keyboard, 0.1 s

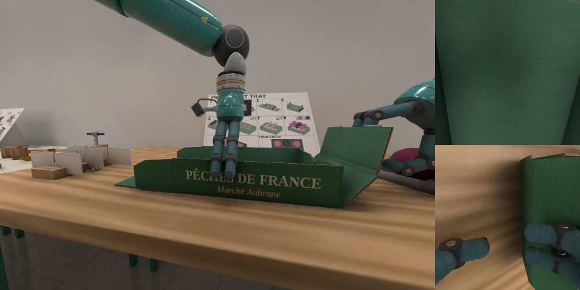R 273 54 250, -63 76 13, -75 -65 16, 30, tips 0 -24 129, 12 23 131, -12 23 130. L 28 77 308, 1 100 0, 21 0 98, 126, tips 0 102 126, 12 -100 130, -12 -103 128. Base. Camera 117, 0 12 99, 100 0 0

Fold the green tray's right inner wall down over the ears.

R> a19 r2 w3 L> middle 0 1 0
